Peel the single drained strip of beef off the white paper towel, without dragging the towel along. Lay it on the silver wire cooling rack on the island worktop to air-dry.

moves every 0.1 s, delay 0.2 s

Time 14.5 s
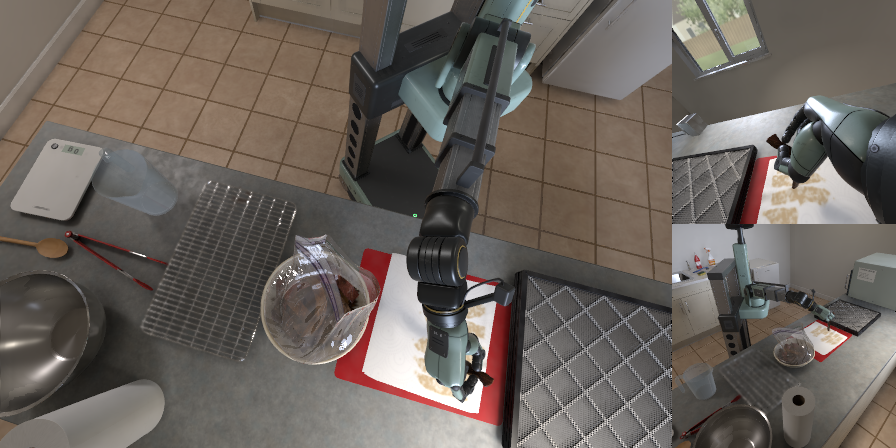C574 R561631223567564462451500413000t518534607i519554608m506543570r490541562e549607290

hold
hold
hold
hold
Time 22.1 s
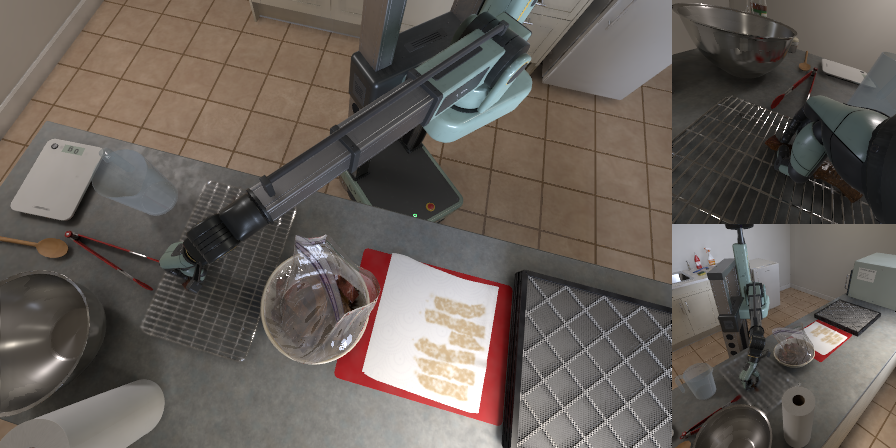C574 R414671268492594467403500525000t517534606i519554608m506543570r490541562e465626297

hold
Rt500501499i500500499
Rt500495501i499508500m500500502r500499502
Rt499490501i498516500r500499503
Rt499490500i498517499m500500502r500499504
Rt499491500m500500502r500500502
Rm500500502
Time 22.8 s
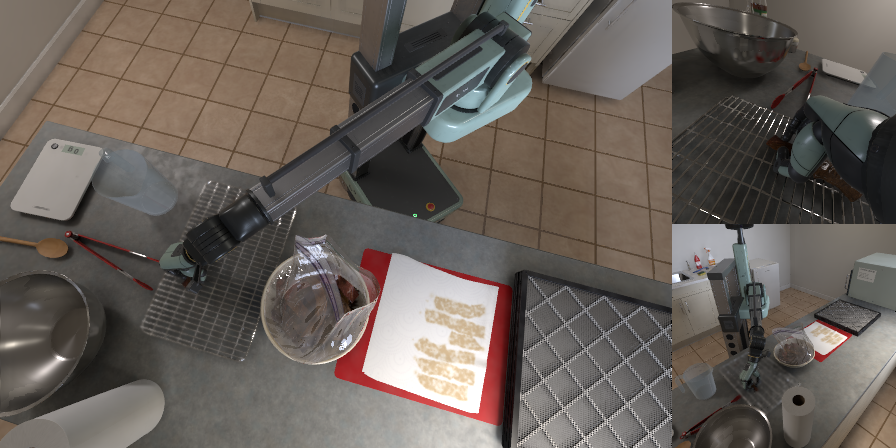C574 R414671268492594467403500525011t517528607i517564608m506543572r490540564e465626297

Ri500501500
Rt500499499
hold
hold
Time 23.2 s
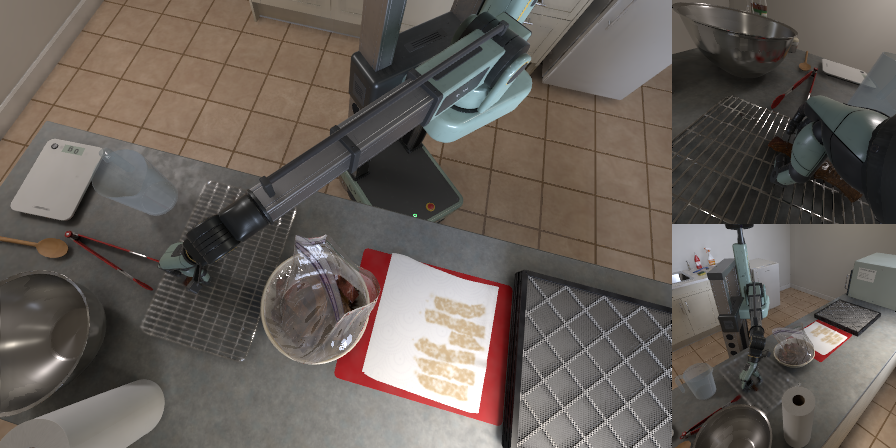C574 R414671268492594467403500525022t517521606i517572607m506543574r490540566e465626297

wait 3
R501498500
hold
hold
R501488500497500501500
R502477500494500502500
R503468504491500503500
R504465509489500503500
R505464515485500504500
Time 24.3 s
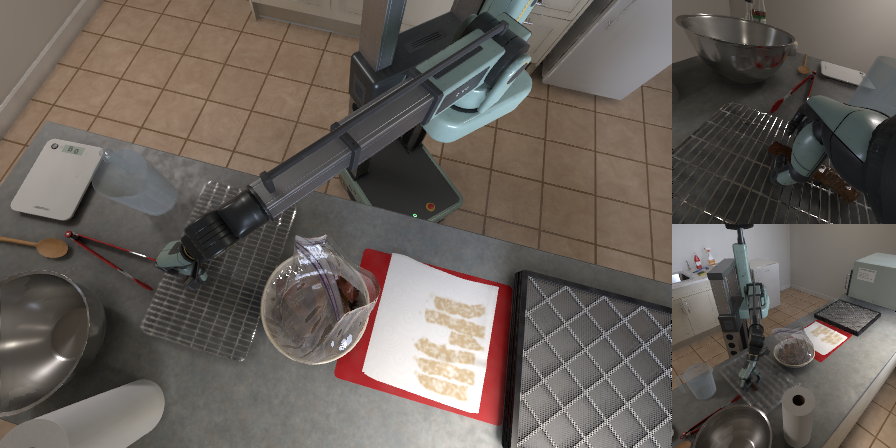C574 R414666268490592462403500525022t517521606i517572607m506543574r490540566e466622299

R507462521482500505500
R508461526479500506500
R509459529478500506500
R509459529478500506500
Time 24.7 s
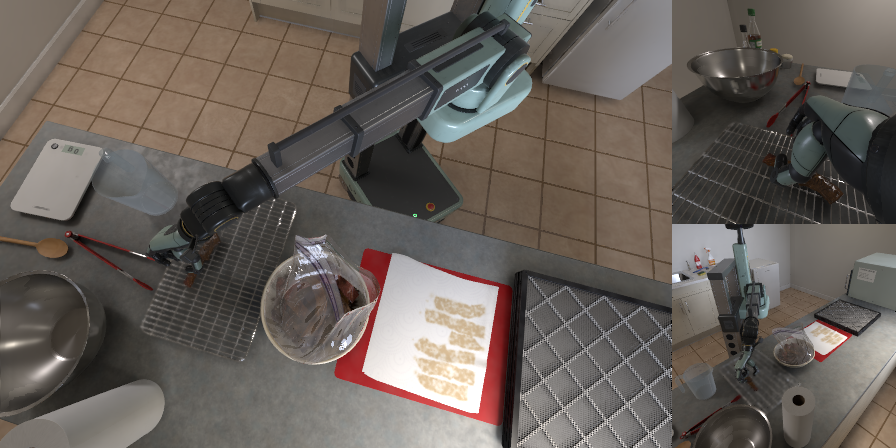C574 R415653274486583446403500525022t516521606i517572607m506543574r490540566e470616312

R509462528479500506500
R508469522483500505500
R506477517488500503500
R504486509493500502500
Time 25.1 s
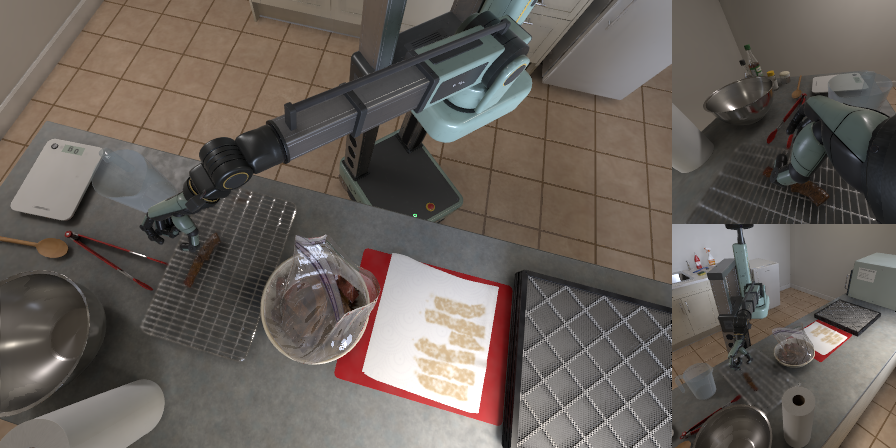C574 R417640282481567428403500525022t516521606i517572607m506543574r490540566e475613327

hold
hold
hold
hold
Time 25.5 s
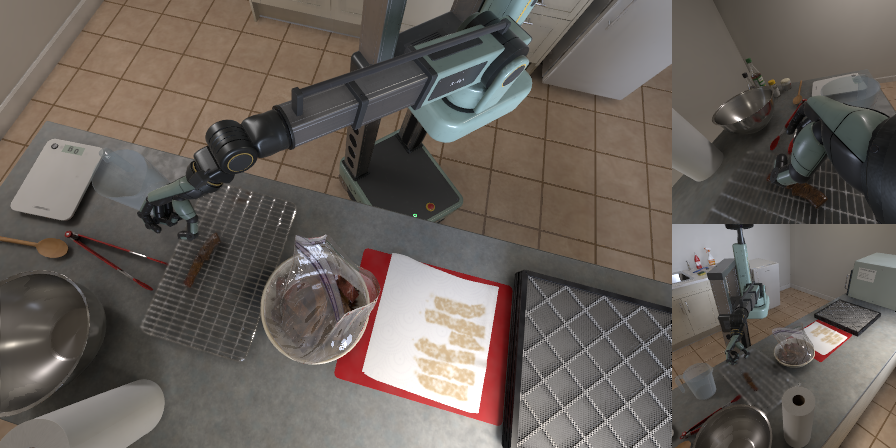C574 R418637285480562424403500525022t516521606i517572607m506543574r490540566e477612331

hold
hold
hold
hold
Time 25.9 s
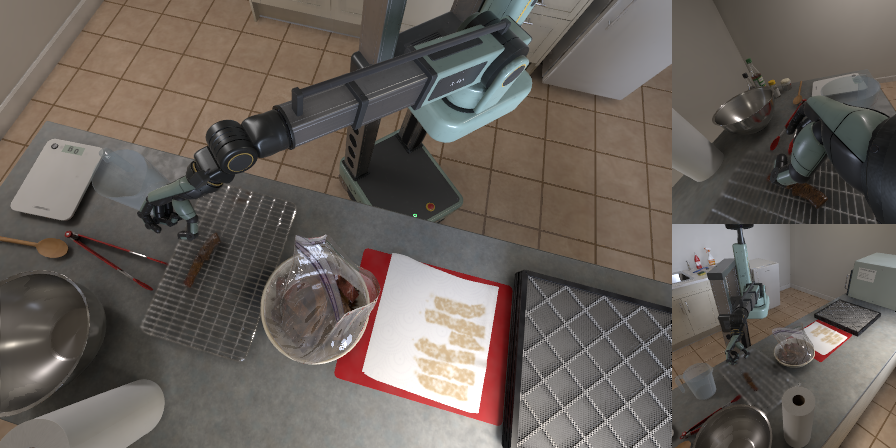C574 R418637285480562424403500525022t516521606i517572607m506543574r490540566e477612331

hold
hold
hold
hold
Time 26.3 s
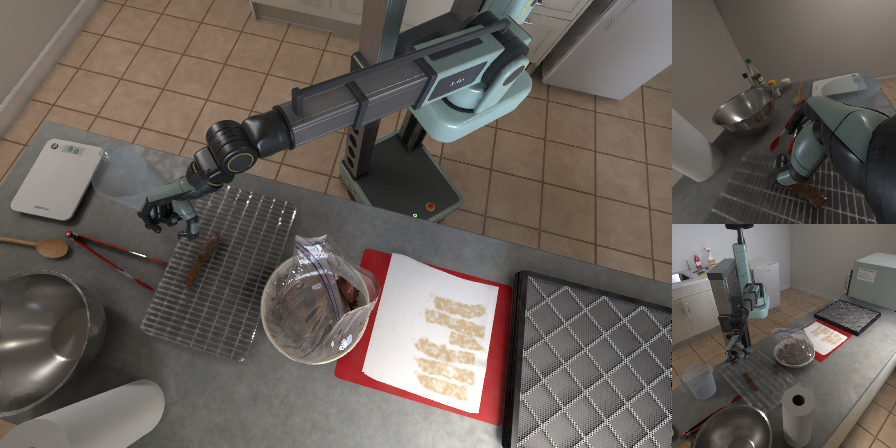C574 R418637284480562424403500525022t516521606i517572607m506543574r490540566e477612331

done
